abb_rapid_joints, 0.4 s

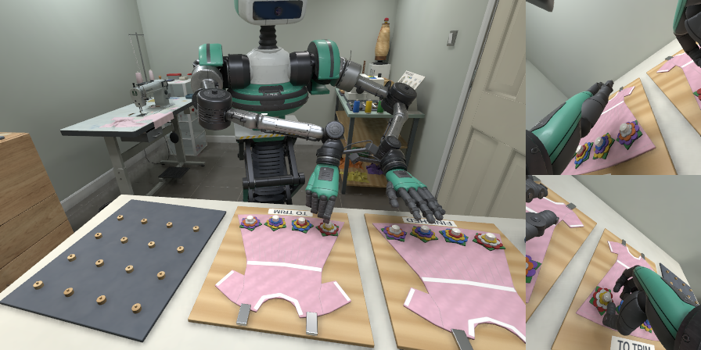R joints 84 1 -96 74 -138 90 -75, 546 73 847, 2 -1 -100, 89 -45 2, 11, tips 18 28 106, 18 65 108, 7 44 74, -10 41 66, -21 39 59. L joints 46 63 -63 105 0 -31 76, 598 245 852, 48 -9 -87, -86 12 -49, 30, tips 55 -104 74, 27 -143 97, 4 -154 102, -18 -145 97, -40 -120 89. Torso joints 248. Base. Camera 1083 -152 1264, -89 10 -45, 13 99 -3
T_ROB_R: MoveAbsJ [84.2,0.8,-96.2,74.1,-138.1,89.6,-74.7], vmax, fine, tool0;
T_ROB_R: g_MoveTo 11.2;
T_ROB_R: Set_thumb [17.8,28.4,106.4];
T_ROB_R: Set_index [17.9,65.4,108.1];
T_ROB_R: Set_middle [6.5,43.6,74.4];
T_ROB_R: Set_ring [-9.7,40.7,66.2];
T_ROB_R: Set_little [-21.1,39.1,59.3];
T_ROB_L: MoveAbsJ [46.5,63.2,-62.9,105.0,-0.2,-30.7,75.8], vmax, fine, tool0;
T_ROB_L: g_MoveTo 29.8;
T_ROB_L: Set_thumb [55.1,-103.6,74.1];
T_ROB_L: Set_index [26.8,-143.5,96.5];
T_ROB_L: Set_middle [4.0,-153.5,102.2];
T_ROB_L: Set_ring [-17.5,-145.1,97.1];
T_ROB_L: Set_little [-39.6,-120.2,88.7];
Set_torso [248.3];
Set_base [0.0,0.0,0.0];

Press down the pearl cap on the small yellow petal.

T_ROB_R: MoveAbsJ [82.5,-0.5,-97.4,70.5,-138.9,86.8,-75.0], vmax, fine, tool0;
T_ROB_R: g_MoveTo 12.1;
T_ROB_R: Set_thumb [16.9,27.3,106.4];
T_ROB_R: Set_index [17.9,65.1,108.0];
T_ROB_R: Set_middle [6.6,43.7,73.7];
T_ROB_R: Set_ring [-9.7,40.8,66.2];
T_ROB_R: Set_little [-20.8,39.0,59.3];
T_ROB_L: MoveAbsJ [46.4,63.3,-62.9,105.1,-0.2,-30.7,75.8], vmax, fine, tool0;
T_ROB_L: g_MoveTo 29.6;
T_ROB_L: Set_thumb [55.1,-103.7,74.6];
T_ROB_L: Set_ring [-17.5,-145.2,97.0];
T_ROB_L: Set_little [-40.2,-122.8,85.2];
Set_base [0.0,-0.1,0.0];
